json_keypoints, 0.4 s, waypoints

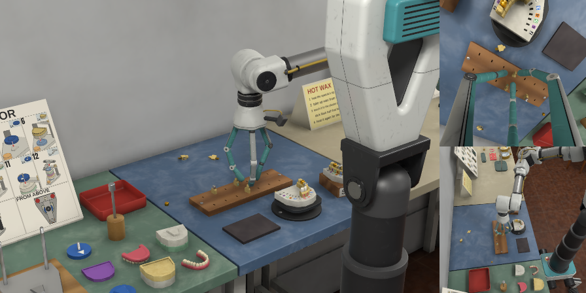R 501 -89 53, 0 0 -100, -2 100 0, 27, tips 0 -20 200, 17 10 199, -17 10 199. Base. Camera -753 878 869, 74 -52 -42, -58 -82 -1
{"arm": {"points": [500.8, -88.7, 173.2, 501.1, -112.7, 53.3, 500.0, -65.7, 53.1], "thumb": [0.0, -20.3, 199.8], "index": [17.2, 9.6, 199.1], "middle": [-16.8, 10.3, 199.3]}, "base": [0.0, 0.0, 0.000]}

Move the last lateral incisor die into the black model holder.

{"arm": {"points": [500.4, -89.2, 148.4, 500.8, -113.3, 28.5, 499.6, -66.1, 28.3], "thumb": [0.0, -20.1, 199.8], "index": [17.4, 9.6, 199.1], "middle": [-16.7, 10.3, 199.3]}, "base": [0.0, -0.1, 0.000]}
